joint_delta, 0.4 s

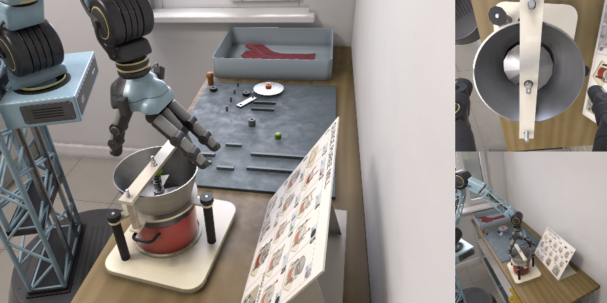R joints 52 17 -2 117 2 45 -29, 396 -447 243, 3 -1 -100, 90 -44 3, 152, tips 0 -92 176, 30 125 157, 0 89 178, -30 124 157. Torso joints 485. Base. Camera 494 -1171 711, 6 83 -56, 99 -12 -7

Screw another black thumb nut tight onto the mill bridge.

R457446514538492519540477t500515499i500500500m500484499r500501499 B500500500
